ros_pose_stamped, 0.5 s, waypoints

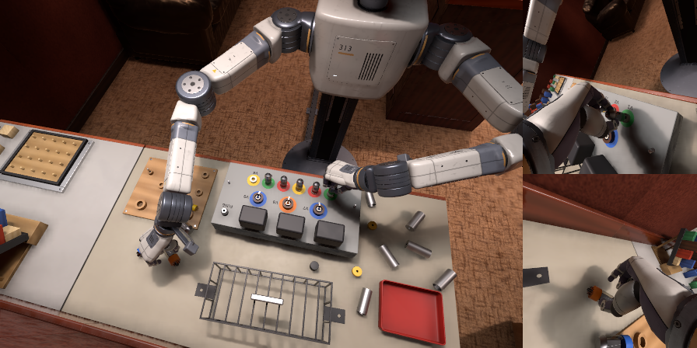R 745 -443 56, -1 -1 -100, 76 -65 0, 25, tips 15 19 124, 15 75 126, 6 43 74, -10 40 66, -21 39 60. L 454 -3 117, 11 -12 -99, 62 79 -3, 7, tips 15 -31 124, 16 -62 125, 7 -45 62, -10 -42 56, -22 -42 50. Base. Camera 837 -103 854, -45 -14 -88, -23 97 -4
right_pose: {position: {x: 0.7448, y: -0.4429, z: 0.0563}, orientation: {x: 0.908, y: 0.419, z: -0.005, w: 0.001}}
right_gripper: {position: 0.0248}
right_thumb: {thumb_x: 0.0150, thumb_y: 0.0193, thumb_z: 0.1242}
right_index: {index_x: 0.0148, index_y: 0.0750, index_z: 0.1258}
right_middle: {middle_x: 0.0065, middle_y: 0.0431, middle_z: 0.0741}
right_ring: {ring_x: -0.0097, ring_y: 0.0403, ring_z: 0.0656}
right_little: {little_x: -0.0213, little_y: 0.0394, little_z: 0.0598}
left_pose: {position: {x: 0.4539, y: -0.0033, z: 0.1170}, orientation: {x: 0.325, y: 0.942, z: -0.040, w: 0.075}}
left_gripper: {position: 0.0073}
left_thumb: {thumb_x: 0.0152, thumb_y: -0.0313, thumb_z: 0.1241}
left_index: {index_x: 0.0156, index_y: -0.0622, index_z: 0.1254}
left_middle: {middle_x: 0.0068, middle_y: -0.0450, middle_z: 0.0625}
left_ring: {ring_x: -0.0104, ring_y: -0.0423, ring_z: 0.0559}
left_little: {little_x: -0.0221, little_y: -0.0416, little_z: 0.0505}
base: {forward: 0.0000, left: 0.0000, turn_left: 0.000}

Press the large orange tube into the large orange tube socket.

right_pose: {position: {x: 0.7449, y: -0.4429, z: 0.0563}, orientation: {x: 0.908, y: 0.419, z: -0.005, w: 0.001}}
right_gripper: {position: 0.0252}
right_thumb: {thumb_x: 0.0149, thumb_y: 0.0194, thumb_z: 0.1242}
right_index: {index_x: 0.0146, index_y: 0.0747, index_z: 0.1258}
right_middle: {middle_x: 0.0057, middle_y: 0.0431, middle_z: 0.0741}
right_ring: {ring_x: -0.0097, ring_y: 0.0403, ring_z: 0.0652}
right_little: {little_x: -0.0213, little_y: 0.0396, little_z: 0.0590}
left_pose: {position: {x: 0.4540, y: -0.0033, z: 0.1085}, orientation: {x: 0.325, y: 0.942, z: -0.040, w: 0.074}}
left_gripper: {position: 0.0000}
left_thumb: {thumb_x: 0.0162, thumb_y: -0.0423, thumb_z: 0.1211}
left_index: {index_x: 0.0170, index_y: -0.0522, index_z: 0.1226}
left_middle: {middle_x: 0.0067, middle_y: -0.0452, middle_z: 0.0632}
left_ring: {ring_x: -0.0107, ring_y: -0.0425, ring_z: 0.0557}
left_little: {little_x: -0.0216, little_y: -0.0416, little_z: 0.0503}
base: {forward: -0.0002, left: 0.0000, turn_left: 0.000}
